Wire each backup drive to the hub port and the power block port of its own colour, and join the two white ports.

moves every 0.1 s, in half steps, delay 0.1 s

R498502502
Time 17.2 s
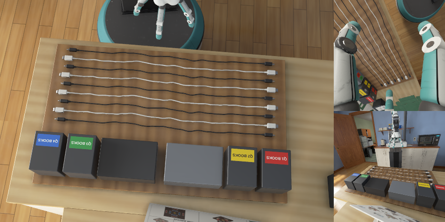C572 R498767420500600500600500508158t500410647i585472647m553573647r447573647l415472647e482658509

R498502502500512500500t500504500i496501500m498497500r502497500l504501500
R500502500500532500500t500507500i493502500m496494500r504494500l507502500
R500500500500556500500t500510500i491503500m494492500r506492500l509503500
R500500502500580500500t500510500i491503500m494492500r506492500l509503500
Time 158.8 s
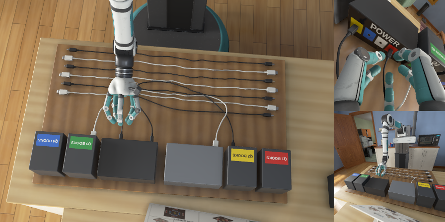C572 R460831352494550413406527522038t500473647i526492647m516522646r484522647l474491646e473699426

R548436533502484502500
R561440526504472501500
R574454519506464499500
R581470513506462499500
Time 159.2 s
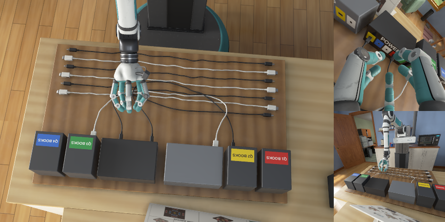C572 R470816360503551414404526512038t500473647i526492647m516522646r484522647l474491646e476685431

R584482511506462501500
R586488508504460501500
R588494508506460501500
R587494506507462503500
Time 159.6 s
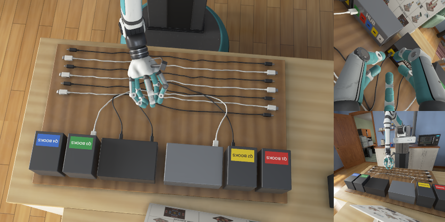C572 R488811362526555420404525486038t500473647i526492647m516522646r484522647l474491646e480678433

R587496504505462503500
R587498504504460501500
R587500504505460503500
R589500504505462503500
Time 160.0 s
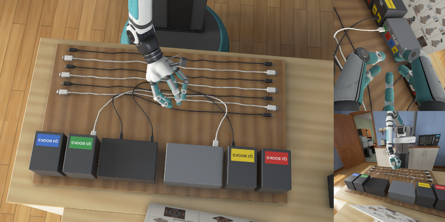C572 R506810363543558431410524464038t500473647i526492647m516522646r484522647l474491646e487676431

R589502504505462503500
R586504502505462503500
R587506504503462505500
R587508504503462505500
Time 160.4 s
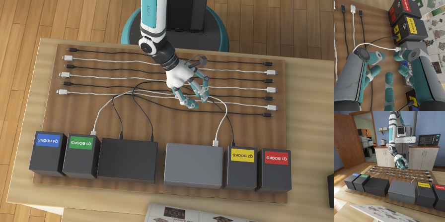C572 R527811364560562450425524439038t500473647i526492647m516522646r484522647l474491646e495676429

R586512502503462503500
R586518502503462503500
R584524500503462505500
R582532499501462506500
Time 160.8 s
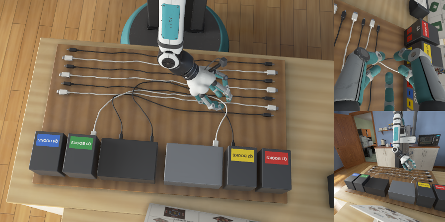C572 R547813365569566470444523420038t500473647i526492647m516522646r484522647l474491646e505680426

R575544498501466504500
R567554498501474504500
R553554499500484502500
R541550499500492500500
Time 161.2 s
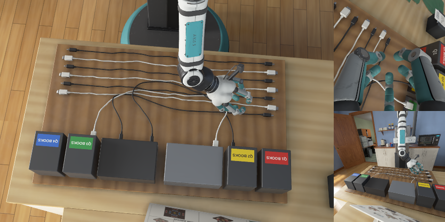C572 R563822365572569489464522409038t500473647i526492647m516522646r484522647l474491646e515691421

R529540500
R520530500
R511516502
R502506502
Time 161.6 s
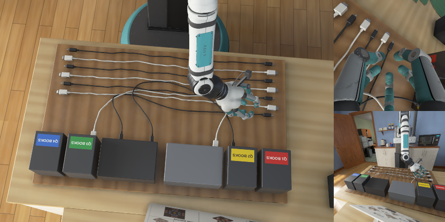C572 R570831365572569492468523408038t500473647i526492647m516522646r484522647l474491646e519699419

hold
hold
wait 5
R514504499
R532508497500498500500
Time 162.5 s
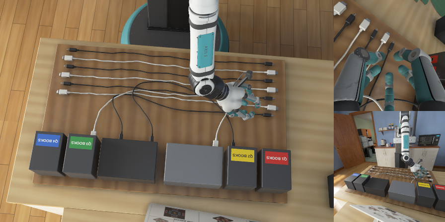C572 R571832365572569491468522408038t500473647i526492647m516522646r484522647l474491646e519700419

R548512496498496502500
R556516494498496502500
R556520492
R548524496500498500500
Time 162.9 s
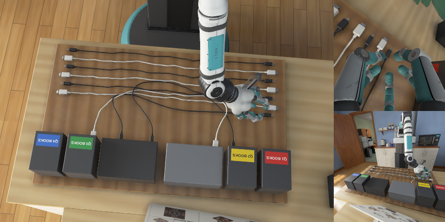C572 R579834363571570492469522407038t500473647i526492647m516522646r484522647l474491646e525703419

R534530497
R520534500
R508528500
R504520501
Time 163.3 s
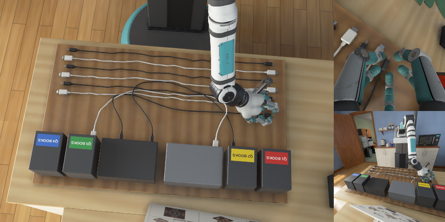C572 R588840362571570494470522407038t500473647i526492647m516522646r484522647l474491646e530711419

R500512502
hold
Rl498501501
hold
Rt500502500i498500500m499499500r499499501l499501501
Rt500505500i495501500m497497500r502496501l503502501
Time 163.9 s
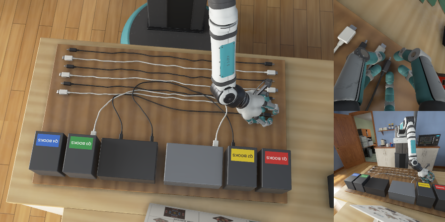C572 R589843362571570493470522407037t500473647i526492647m516522646r486521646l476491646e531713418

R501506504t500508500i492502500m495494500r504494500l506503500
R501508504t500510500i490503500m494492500r505492500l509504500
R498508502t500505500m494491500r502495500l504502500
R498506502t500505500m497496500r498500500l497501500
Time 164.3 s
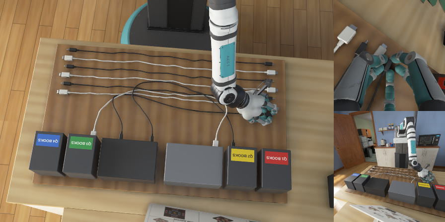C572 R589844362571570493470522407021t500482647i518494647m511516647r491516647l483492647e531714418

R498506502m498498500r498499500l499502500
Rt500505498i494502497m497496497r502493497l506505498
Rt500509495i487504493m493490493r507487494l513507494
Rt500513492i481506488m489484488r511481488l520510488
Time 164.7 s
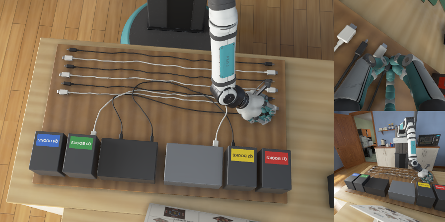C572 R589844362571570493470522407015t500486646i514495646m508512646r492515646l485492646e531714418

Rt500512493i484506489m490486489r510481488l518510488
Rt500510494
Ri486505490m492489491
R498498502
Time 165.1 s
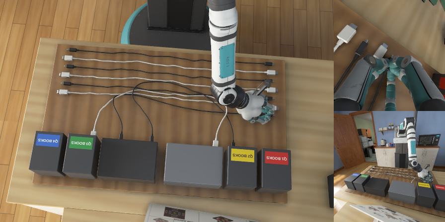C572 R589844362571570493470522407006t500490644i509497644m505507643r496514645l489492645e531715418

R498486502
R498472500500502500500
R500462502500514500500
R501458504500524498500
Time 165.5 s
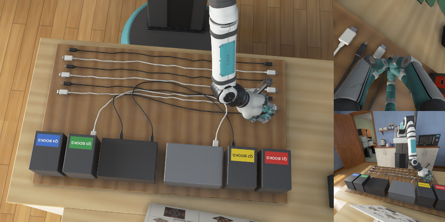C572 R589842362571570493470522407006t500490644i509497643m505507643r496514645l489492645e531712419

R499460506498532500500
R499464506498536500500
R500466508498538500500
R500468508498538500500
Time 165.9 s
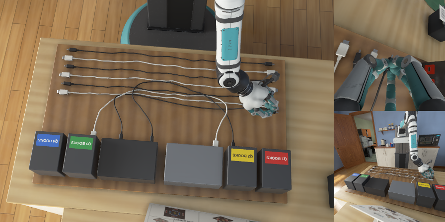C572 R589832363567569474447521418006t500490644i509497643m505507643r496514645l489492645e533699422

R500468508500536500500
R500468508500536498500
R500466508498538498500
R500466508498538500500r508481488
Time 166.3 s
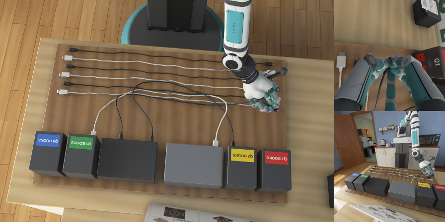C572 R589825364558569457427521435006t500490644i509497643m505507643r496514645l489492645e538690427

R502468508498538500500
R501468506498538500500
R499466506498538500500
R498466509500538500500
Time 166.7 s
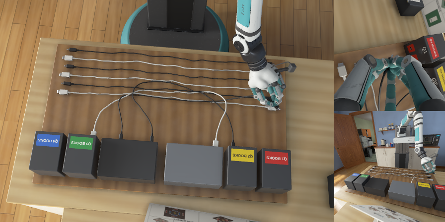C572 R589818364544569442412520457006t500490644i509497643m505507643r496513645l489492645e544682433

R498468509500540502500
R498470509498538502500
R496478509498536500500
R493488506498534500500
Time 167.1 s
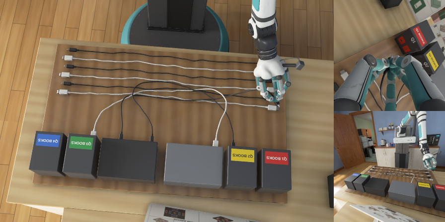C572 R588811366526569432403519483006t500490644i509497643m505507643r496514646l489492645e550675441

R493506495498534500500
R495518485500536500500
R495524478500538502500
R497524476498536502500
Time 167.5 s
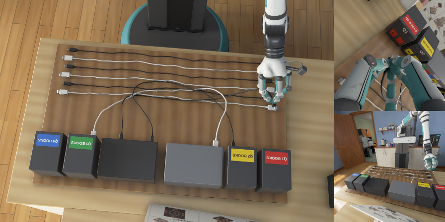C572 R587812364510568428402519505006t500490644i509497643m505507643r496514646l489492645e555677443

R496530470498532500500
R494536464500526500500
R493544450500516500500
R491552440
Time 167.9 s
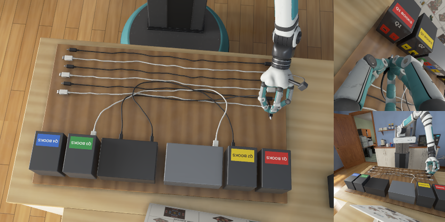C572 R586819356491568428406518529006t500490644i509497643m505507643r496513646l489492645e560686441

R491554439
R492552442
R495544450
R496536460
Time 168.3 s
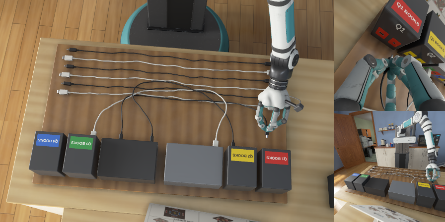C572 R585831343490568428406518530006t500490644i509497643m505507643r496513646l489492645e559701434

R496524472
R496518482r508481487
R498508490
hold
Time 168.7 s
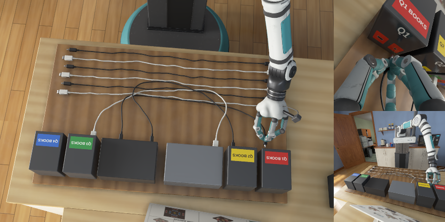C572 R584836337490568428406518530006t500490644i509497643m505507643r496513645l489492645e558709431

hold
hold
R498500492500502498500
R497502484502504498500
R497502484
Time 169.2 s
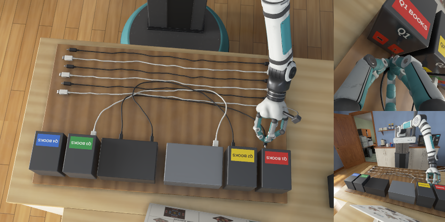C572 R584836337490568428406518530006t500490644i509497643m505507643r496513645l489492645e558710431

R497500488
R498500490
R496500493
R496500493
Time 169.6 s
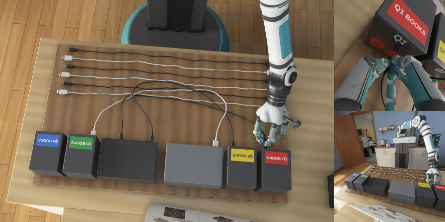C572 R584836333490569428407519531006t500490644i509497643m505507643r496513645l489492645e557712430

R498500492
R498500492
R498500492
R498500490
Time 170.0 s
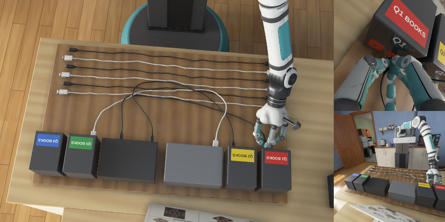C572 R584836332490569428407518531006t500491644i509497643m505507643r496513645l489492645e556713430

R498500490
hold
R498498492498500498500
hold
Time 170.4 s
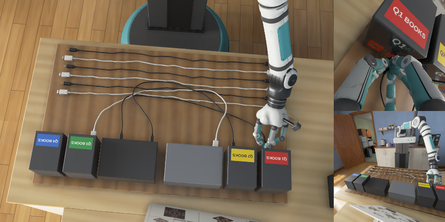C572 R584836332490569429407518531006t500491644i509497643m505507643r496513645l488492645e556713429

hold
R497498495496500499500t500507496i489504493m494491494r506486491l512507492
R498496498490498500500t500502499i496501498m498497498r502495497l504503498
R498496498488498501500t500499500i501500500m500501500r500499500l499500500
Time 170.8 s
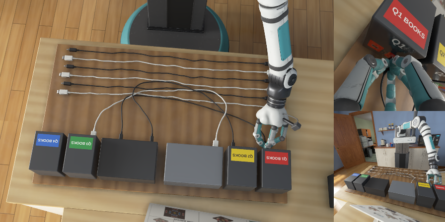C572 R584836332490568428407519531006t500490644i509497643m505507643r496514645l488492645e556713430

R497494497487498499500r500500499
R497494497489498498500t500500499i500500499m500500499r500500499
R498494498490498500500t500500499i500500499m500500499l500500499
R498496500490498500500t500498499i502499499m502502499r499501499l498499499
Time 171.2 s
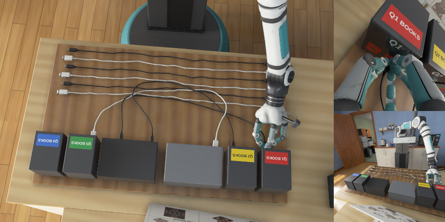C572 R584834331491562422407522528011t500488645i511496644m506509644r494516646l486491646e557713430

R498496502487498499500t500493501i507498501m505506501r496503500l493499500
R498496502489500498500t500489502i511497502m508510503r492505501l488499501
R499496504489500498500t500490502i510497502m507509503r493504501l491500501
R501498512488498501500t500493501i507498502l495501501
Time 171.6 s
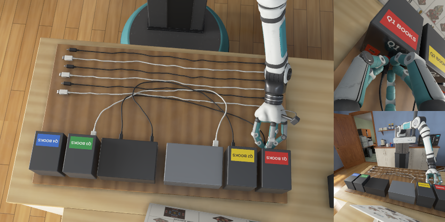C572 R584833331492556418406525525022t500482645i517495645m510514644r490519646l480491645e557714430

R501502522488498501500i504498501m503503501r497501500
R500508527492498500500m502502501
R499514525r499500500
R498518519i501500500
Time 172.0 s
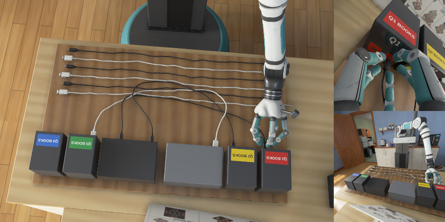C572 R584833333493550414406526523034t500475646i523492646m515520646r485521647l475491646e559715431

R501520512
R499516506
R499512504
hold
